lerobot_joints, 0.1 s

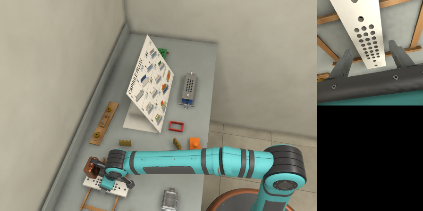R joints 12 3 105 -3 52 8, 731 -155 42, 32 -11 -94, 33 94 0, 73. Base. Camera 550 377 1185, -4 -64 -77, -100 6 1
{"j1.pos": 12.3, "j2.pos": 2.9, "j3.pos": 105.1, "j4.pos": -3.0, "j5.pos": 52.3, "j6.pos": 8.5, "grip.pos": 66, "forward.pos": 0.0, "left.pos": 0.0, "turn_left.pos": 0.0}

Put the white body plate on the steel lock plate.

{"j1.pos": 12.3, "j2.pos": 3.2, "j3.pos": 106.2, "j4.pos": -3.0, "j5.pos": 51.0, "j6.pos": 8.4, "grip.pos": 66, "forward.pos": 0.0, "left.pos": 0.2, "turn_left.pos": 0.0}
